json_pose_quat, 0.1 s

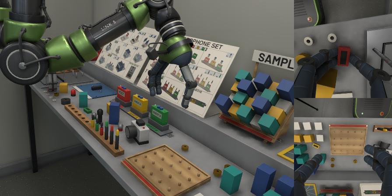R 328 -398 272, 0 0 -100, -10 99 0, 83, tips 0 -50 145, 12 50 147, -12 50 147. L 308 474 18, 0 -2 -100, 23 97 -2, 20, tips 0 20 146, 12 -17 148, -12 -17 147. Base. Camera -111 -848 501, 59 73 -36, 79 -60 8
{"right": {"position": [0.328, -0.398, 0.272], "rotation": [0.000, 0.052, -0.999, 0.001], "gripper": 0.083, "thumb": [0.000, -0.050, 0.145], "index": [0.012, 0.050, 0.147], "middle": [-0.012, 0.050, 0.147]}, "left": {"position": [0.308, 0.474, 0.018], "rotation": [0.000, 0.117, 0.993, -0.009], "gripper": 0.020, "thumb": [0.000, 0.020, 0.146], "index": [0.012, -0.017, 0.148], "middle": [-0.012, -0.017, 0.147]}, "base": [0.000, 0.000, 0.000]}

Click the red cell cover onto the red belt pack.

{"left": {"position": [0.308, 0.473, 0.017], "rotation": [0.000, 0.117, 0.993, -0.011], "gripper": 0.005, "thumb": [0.000, 0.012, 0.143], "index": [0.012, -0.011, 0.146], "middle": [-0.012, -0.012, 0.145]}}
